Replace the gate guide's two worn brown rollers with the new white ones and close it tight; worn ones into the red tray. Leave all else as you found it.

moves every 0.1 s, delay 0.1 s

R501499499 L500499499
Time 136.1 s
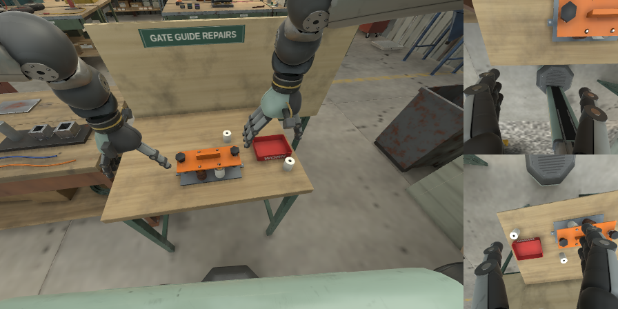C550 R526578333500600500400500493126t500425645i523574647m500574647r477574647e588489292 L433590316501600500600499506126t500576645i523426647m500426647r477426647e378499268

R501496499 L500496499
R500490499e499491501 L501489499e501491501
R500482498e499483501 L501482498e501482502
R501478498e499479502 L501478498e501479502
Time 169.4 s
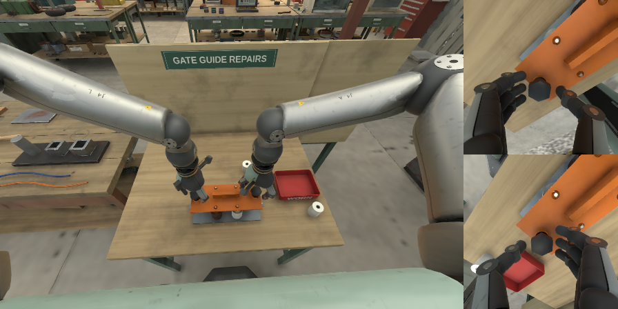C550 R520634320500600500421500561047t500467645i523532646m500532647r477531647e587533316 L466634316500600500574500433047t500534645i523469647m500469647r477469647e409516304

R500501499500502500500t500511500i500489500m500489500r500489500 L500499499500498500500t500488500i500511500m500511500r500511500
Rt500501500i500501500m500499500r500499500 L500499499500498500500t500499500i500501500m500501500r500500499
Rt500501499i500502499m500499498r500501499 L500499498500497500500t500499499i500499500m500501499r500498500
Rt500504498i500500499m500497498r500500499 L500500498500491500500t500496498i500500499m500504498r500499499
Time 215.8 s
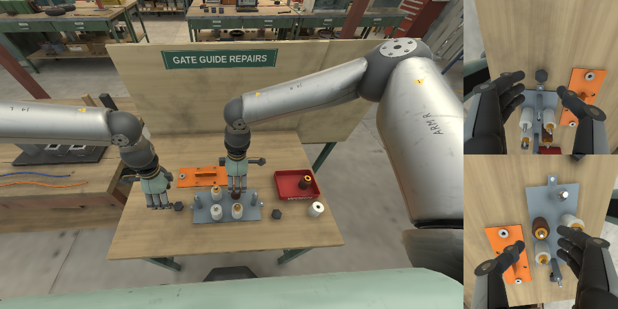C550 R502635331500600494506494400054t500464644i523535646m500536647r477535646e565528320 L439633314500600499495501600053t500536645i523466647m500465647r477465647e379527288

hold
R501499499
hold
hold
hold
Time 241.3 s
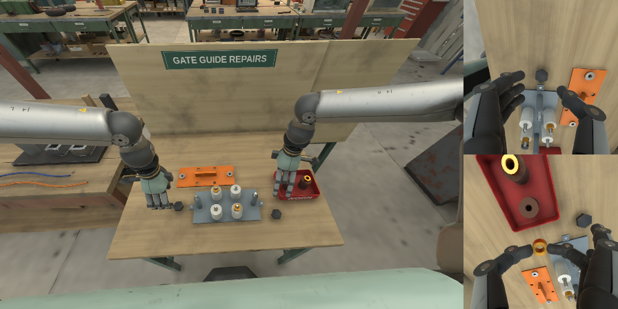C550 R544635337500600501481500402020t500479629i523585642m500516631r477586641e604532307 L439633315500600500495500600053t500536645i523466647m500465647r477465647e379527289

R455496490500516500500i500495502e464500519
R454498490500516500500t500506497m500491495e462501518
R454499490500516500500i500498501r500497501e463502516
R456500491500515501500t500507497m500490495e460498513
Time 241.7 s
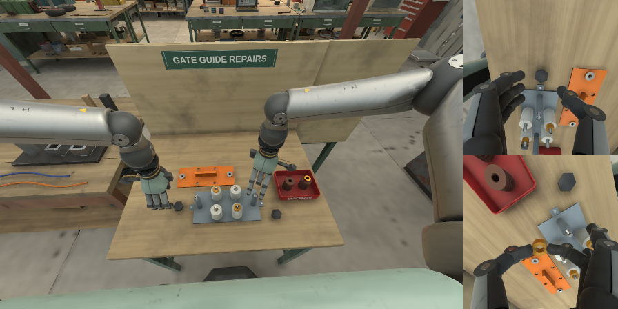C550 R521633333500600500455500410020t500479629i523579644m500516630r477580644e584532317 L439633315500600499495501600053t500536645i523466647m500465647r477465647e379527288

R456504490500515501500r500498501e457496511
R460509491500515500500
R475515494500511500500
R489518497500506501500
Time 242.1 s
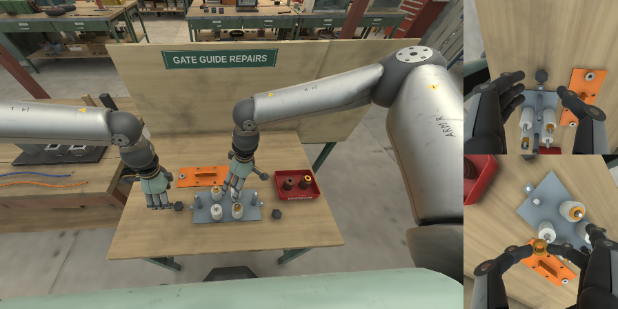C550 R505635330501600500438500421019t500479630i523578644m500516630r477578645e571532320 L439633315500600499495501600053t500536645i523466647m500465647r477465647e380527288

R499512499
Rt500505498i500499501m500493497
Rt500504498i500501500m500495498r500502499
Ri500504498r500505498
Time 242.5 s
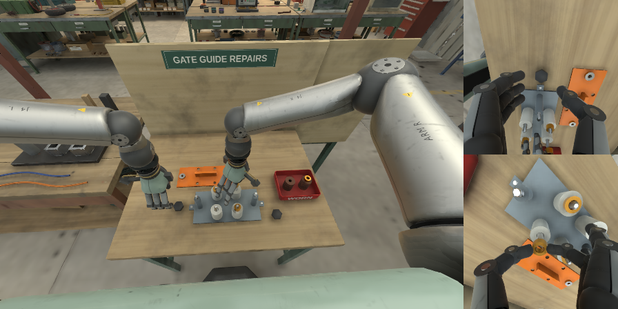C550 R502640329500600500434500425019t500479630i523578645m500516630r477578645e567536321 L439633315500600499495501600053t500536645i523466647m500465647r477465647e379527288

Ri500505497r500506497
Ri500505497r500505497
hold
hold
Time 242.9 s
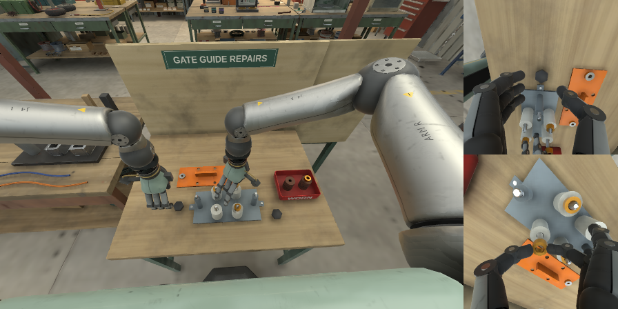C550 R502640330500600500434500425020t500479630i523583642m500516631r477583642e568536321 L439633315500600500495501600053t500536645i523466647m500465647r477465647e379527288

Ri500502499r500502499
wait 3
R502504498
R502509498
R501511499
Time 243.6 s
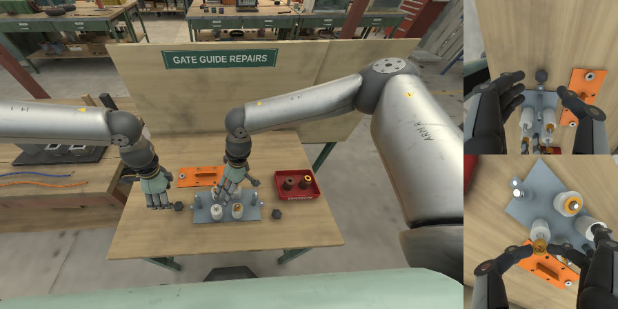C550 R502641329500600500434500424020t500479630i523585641m500516631r477586641e568536321 L439633315500600500495501600053t500536645i523466647m500465647r477465647e379527288

R500511500
R501511499
R501510499m500494497
R501506500
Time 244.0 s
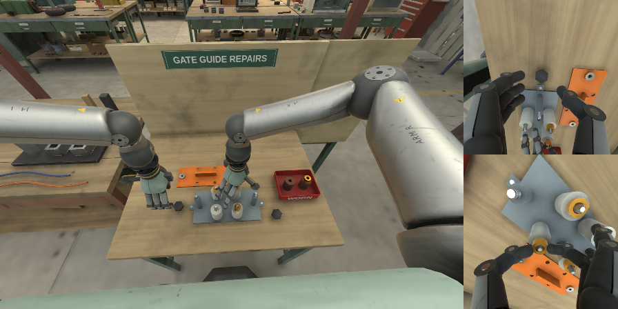C550 R502646329500600500434500425020t500480629i523585641m500517631r477586641e567540322 L439633315500600500495500600053t500536645i523466647m500465647r477465647e379527289

Ri500501500
Ri500500501m500493497
Rt500504498i500497502m500492497r500497502
Rt500505498i500495502m500491496r500495503
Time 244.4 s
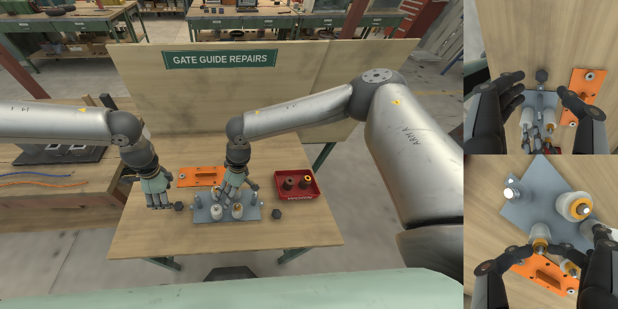C550 R502647330500600500435500424020t500480629i523586641m500517630r477586641e567541322 L439633315500600500495500600053t500536645i523466647m500465647r477465647e379527289

Ri500497502m500490496r500494503
Rt500506498i500496502
Rt500506497i500496502m500489495r500497501
Rt500505498i500498501m500492497
R501500499t500502499i500502499m500497499r500501500
Rt500499500m500500501
Rm500501500
Rt500498500
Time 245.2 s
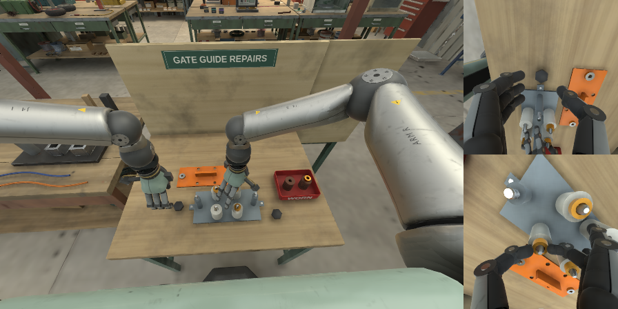C550 R502647329500600500434500424020t500479629i523581644m500517630r477580644e567541322 L439633315500600499495501600053t500536645i523466647m500465647r477465647e379527289

Rm500502500
R500497499t500496500m500504500
R500483499t500493500i500507496m500508500r500507496
R504470500500498500500i500514492m500508500r500513492e505478497
R521468502500492500500i500513491r500514492
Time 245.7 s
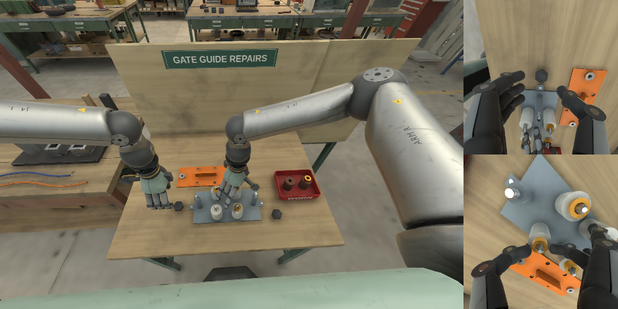C550 R502644329500600500434500424028t500476629i523583643m500521630r477582643e567539322 L439633315500600499495501600053t500536645i523466647m500465647r477465647e379527288

R540476504500486500500i500512491r500513491
R552487507500485500500i500509493r500510492
R558496508500484500500r500507494
R558500508500484500500i500503497e545494481
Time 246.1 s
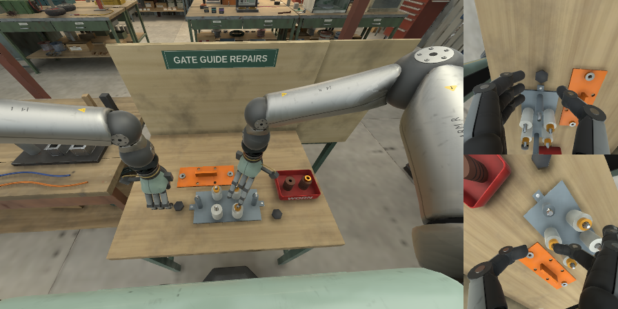C550 R517634332500600500448500414038t500472629i523599632m500527630r477598633e582530318 L439633315500600500495500600053t500536645i523466647m500465647r477465647e380527289

R559500508500484499500
R557501507500484499500i500501499r500501499
R558505507500484500500i500502498
R557508508501484500500
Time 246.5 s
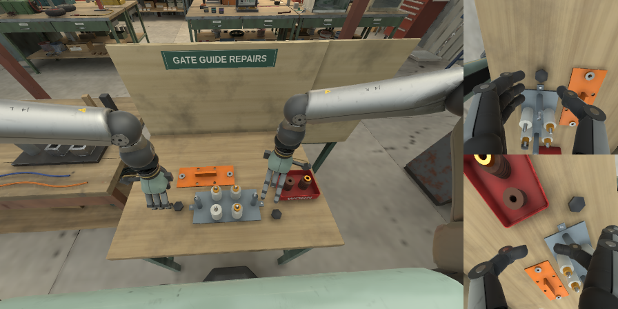C550 R542635335500600500471500404038t500471629i523599632m500527630r477602630e601529308 L439633315500600499495501600053t500536645i523466647m500465647r477465647e379527288

R557511508501484499500i500504496
R555512507500484499500i500504496e528513478
R550512507500485500500
R539513505500489500500
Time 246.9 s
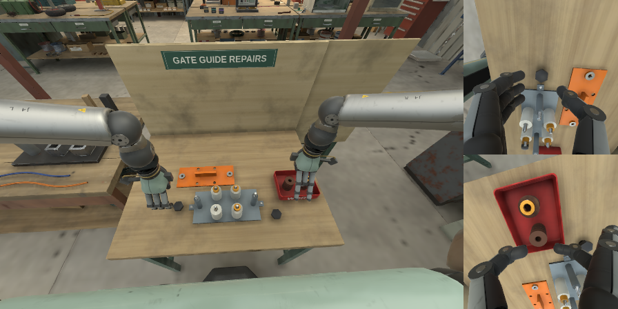C550 R566639339500600500494500400038t500471629i523599632m500527630r477602629e616533297 L439633315500600500495500600053t500536645i523466647m500465647r477465647e379527289

R525512503501493499500e508514493
R510507501501496499500e503512498
R502502499
hold
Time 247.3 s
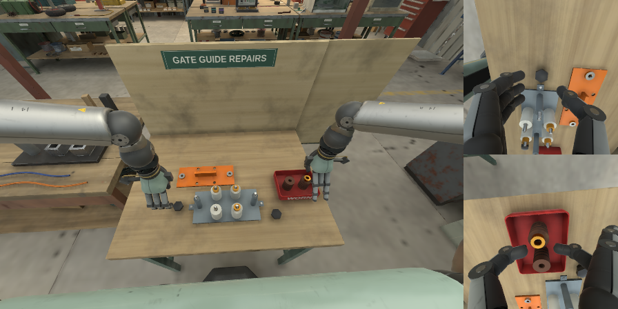C550 R579644341500600500507500400038t500471629i523599632m500527630r477602629e622538292 L439632315500600499495501600053t500536645i523466647m500465647r477465647e379527288

hold
hold
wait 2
R499499499
R498499499
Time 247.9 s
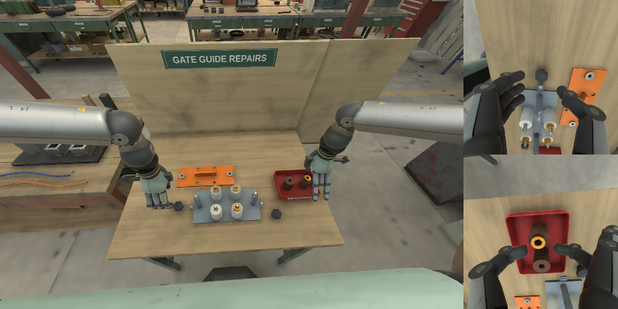C550 R579644341500600500507500400038t500471629i523599632m500527630r477602629e622538292 L439632315500600500495501600053t500536645i523466647m500465647r477465647e379527288

hold
hold
hold
R499505500
R498511502
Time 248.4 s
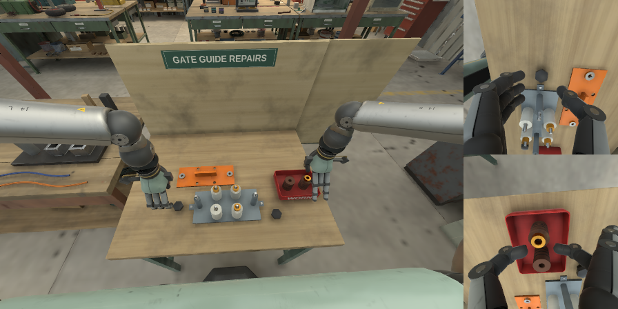C550 R578644341500600500507500400038t500471629i523599632m500527630r477602629e622538292 L439632315500600499495501600053t500536645i523466647m500465647r477465647e379527288

R499513501
R499510500
R500506499
hold
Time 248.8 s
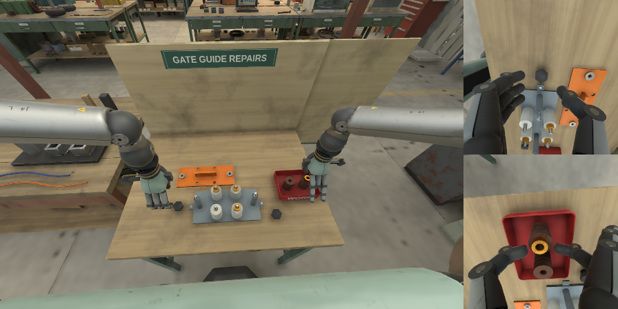C550 R578649342500600500507500400038t500471629i523599632m500527630r477602629e620540294 L439632315500600499495501600053t500536645i523466647m500465647r477465647e379527288

hold
hold
hold
Rt500504500i500503497m500497500
R500498500t500507500m500493500
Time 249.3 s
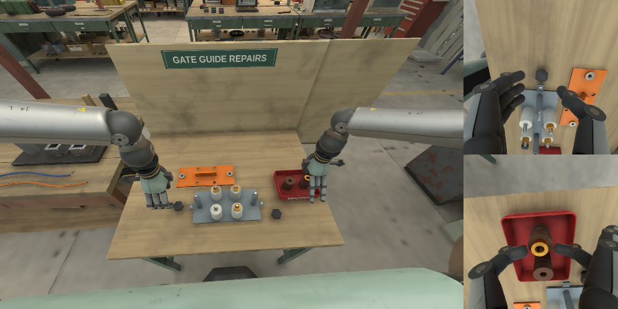C550 R578650342500600500507500400038t500471629i523599632m500527630r477602629e620540294 L439632315500600500495500600053t500536645i523466647m500465647r477465647e379527288

Rt500510500m500490500
R500499499t500505500m500495500
Rt500500499i500503497m500498499r500499501
Rt500501498i500501500m500495497r500495504
